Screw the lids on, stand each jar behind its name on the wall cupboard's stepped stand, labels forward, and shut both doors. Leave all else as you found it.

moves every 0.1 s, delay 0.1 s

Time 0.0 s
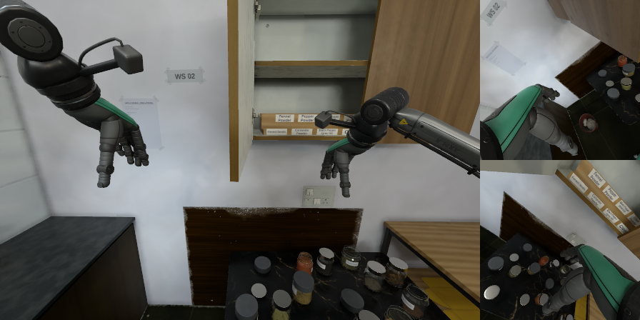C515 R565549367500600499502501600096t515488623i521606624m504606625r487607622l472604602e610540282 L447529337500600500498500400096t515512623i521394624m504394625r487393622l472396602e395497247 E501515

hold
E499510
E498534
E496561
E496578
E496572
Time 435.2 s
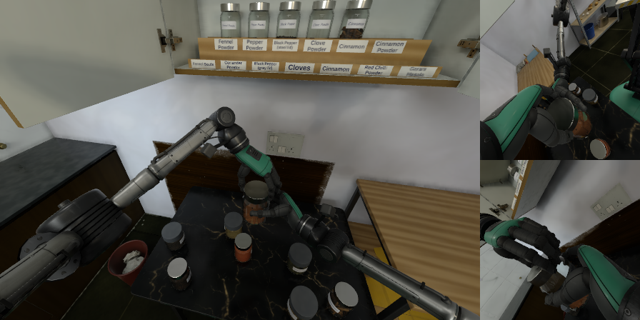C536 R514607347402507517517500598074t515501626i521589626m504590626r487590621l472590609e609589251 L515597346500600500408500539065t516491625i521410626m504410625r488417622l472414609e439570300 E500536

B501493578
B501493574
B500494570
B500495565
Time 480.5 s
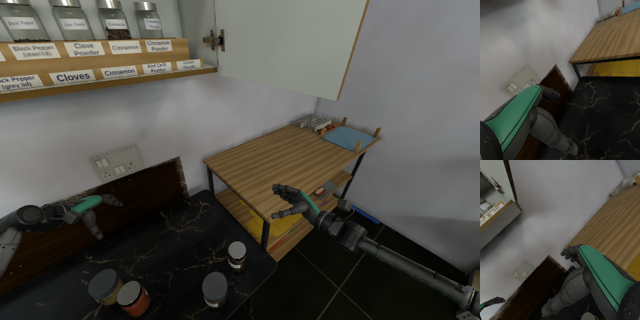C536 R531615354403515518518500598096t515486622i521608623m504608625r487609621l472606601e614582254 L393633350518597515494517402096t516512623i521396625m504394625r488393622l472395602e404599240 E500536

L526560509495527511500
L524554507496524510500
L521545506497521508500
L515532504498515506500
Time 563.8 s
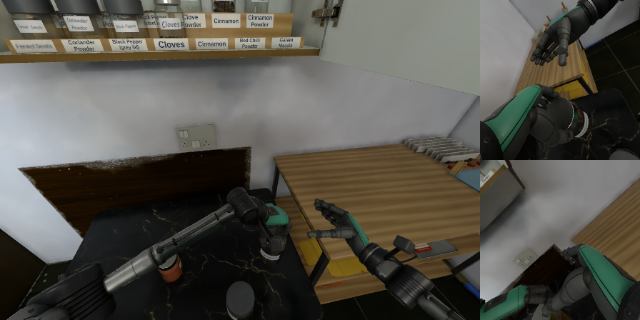C536 R554616334412519544545500589096t515486622i521608623m504608625r487609621l472605601e613585215 L528630331500600500416500445065t516490625i522410626m504410625r488417622l472416609e434595279 E500536

R453523487499498497500 L484481510500466501500
R463518492499498498500 L484482509500466501500
R475512496499499499500 L485482508500466500500
R486508498499499499500 L486484507500468500500
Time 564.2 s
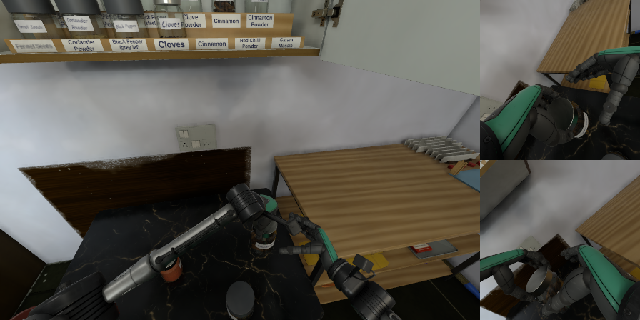C536 R537625329412521542543500590096t515486622i521608623m504608625r487609621l472605601e602594213 L521622335500600500452500412065t516491625i521410625m504410625r487417621l472416609e436598276 E500536

R494503499 L488486506500472501500
L490489505499478501500e511499504
L494493503499485501500
L496496501500491501500
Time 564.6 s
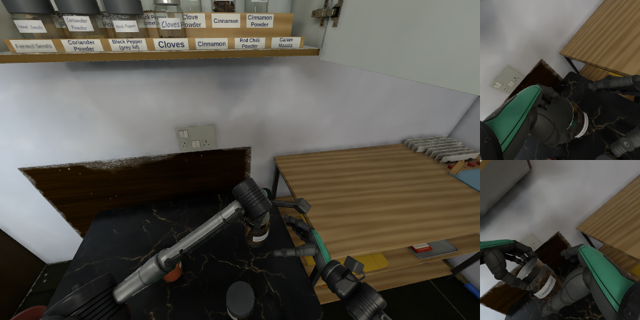C536 R534626329412522541542500591096t515486622i521608623m504608625r487609621l472606601e600596213 L516617338500600500487500401065t516491625i521410625m504410625r487417621l472416609e441599276 E500536

hold
hold
hold
hold
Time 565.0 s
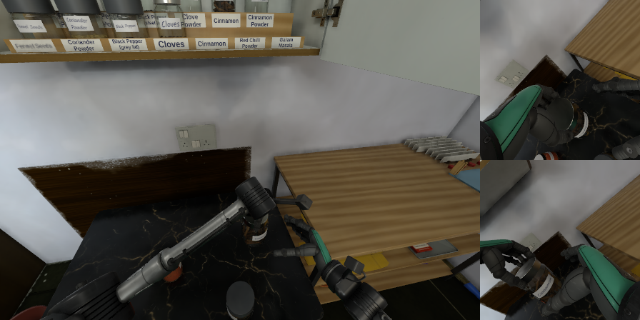C536 R534626329412522541542500591096t515486622i521608623m504608625r487609621l472605601e600596213 L516616338500600500493500400065t516491625i521410625m504410625r487417621l472416609e442598277 E500536

hold
Lt501456488r501505500
R500497500 L500497500e503500497
R500491500e499492499 L500490500e509498490
R500482500e499483499 L500481500e514492485
R500475499e500477499 L501475499e515486484
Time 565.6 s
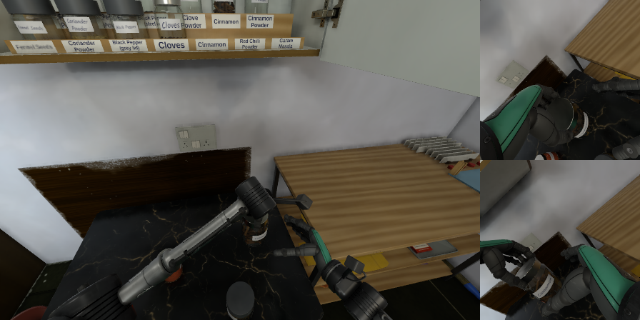C536 R534626329412522541542500591096t515486622i521608623m504608625r487609621l472605601e600596213 L516616338499600500492500400065t515491625i521410625m504410625r487417622l472416609e444599275 E500535

R500473499e500476499 L500474499e515484485
R500476499e500477499 L500476499e515484486
R500481500e498479500 L500480499e513485486
R500488500e496484500 L500487500e512488485
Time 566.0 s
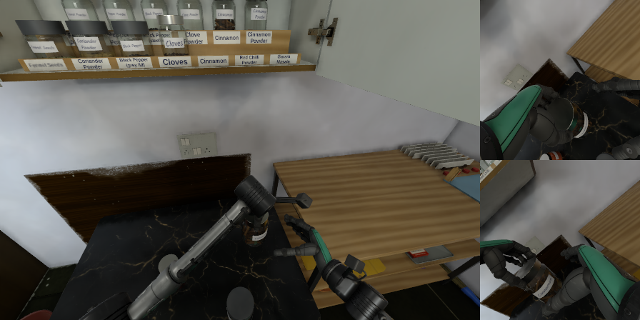C536 R534625330412522541542500591096t515486622i521608623m504608625r487609621l472606601e600596214 L516615339500600500492500400065t515491625i521410625m504410625r487417622l472416609e450603270 E500536

Re499491501 Le509496488
hold
hold
L500498500
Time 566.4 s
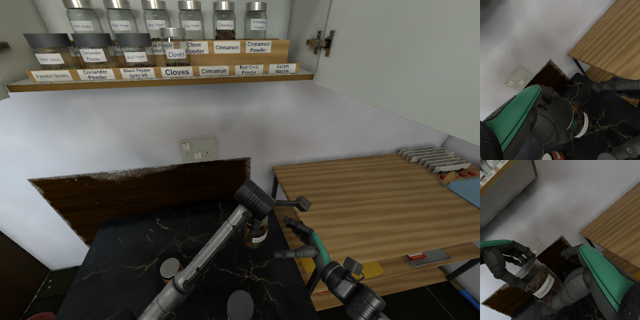C536 R534627330412522541542500591096t515486622i521608623m504608625r487609621l472605601e599597214 L516618339500600500492500400065t515491625i521410625m504410625r487417622l472416609e454605266 E500536

hold
hold
R495499502
R490500505
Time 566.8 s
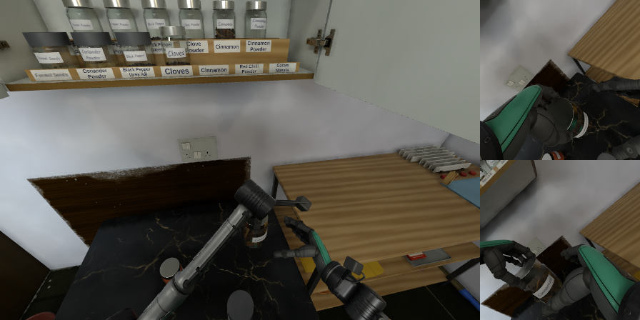C536 R534627330412522541542500591096t515486622i521608623m504608625r487609621l472606601e600597214 L516617339500600500492500400065t515491625i521410625m504410625r487417622l472416609e454605266 E500536

R483500509
R477500512500501499500
R474500512
R475500512
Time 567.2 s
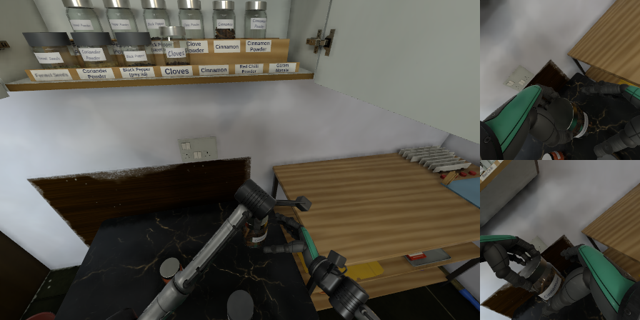C536 R526627334412523542543500590096t515486622i521608623m504608625r487609621l472606601e596600218 L516617339499600500492500400065t515491625i521410625m504410625r487417622l472416609e454605266 E500536

R477500510
R480500509
R485500507
R490499505
